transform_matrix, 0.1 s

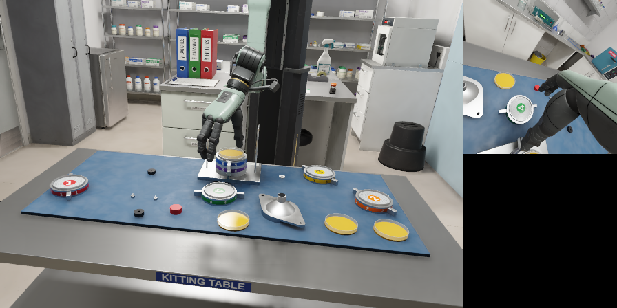R 573 225 145, 0 1 -100, 100 -9 0, 113, tips 20 -11 148, 31 121 150, 8 122 150, -13 48 79. Base. Camera 1317 778 510, -75 -53 -38, -59 81 4
matrix: 0.090 0.996 -0.002 0.573 0.996 -0.090 0.005 0.225 0.005 -0.002 -1.000 0.145; gripper: 0.113; thumb: 0.020 -0.011 0.148; index: 0.031 0.121 0.150; middle: 0.008 0.122 0.150; ring: -0.013 0.048 0.079
base: 0.000 0.000 0.000

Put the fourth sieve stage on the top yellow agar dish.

matrix: 0.236 0.972 0.001 0.595 0.972 -0.236 -0.003 0.235 -0.003 0.002 -1.000 0.129; gripper: 0.112; thumb: 0.020 -0.010 0.149; index: 0.031 0.122 0.150
base: 0.000 0.000 -0.001
